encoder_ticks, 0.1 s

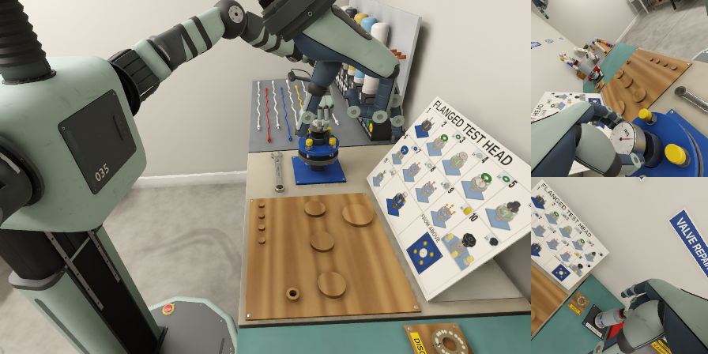R joints 150 21 64 95 71 -20 -18, 508 -104 427, -1 0 -100, 100 1 -1, 61, tips 13 -11 103, 13 89 104, 5 37 62, -9 34 56. L joints 121 48 -2 59 -36 -69 -86, 500 438 163, -1 -1 -100, -22 98 -1, 42, tips 15 -12 104, 20 -66 105, 5 -67 105, -9 -36 47. Torso joints 738. Base. Camera 464 -390 573, -14 79 -59, 99 13 -6
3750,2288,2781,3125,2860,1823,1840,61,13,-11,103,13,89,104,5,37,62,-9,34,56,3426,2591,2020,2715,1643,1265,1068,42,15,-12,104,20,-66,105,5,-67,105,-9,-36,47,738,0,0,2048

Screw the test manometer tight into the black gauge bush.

3749,2287,2781,3124,2860,1822,1840,61,13,-11,103,13,88,104,5,37,62,-8,34,56,3422,2591,2026,2708,1647,1261,1071,42,15,-11,104,21,-67,105,6,-68,105,-9,-36,47,738,0,0,2048
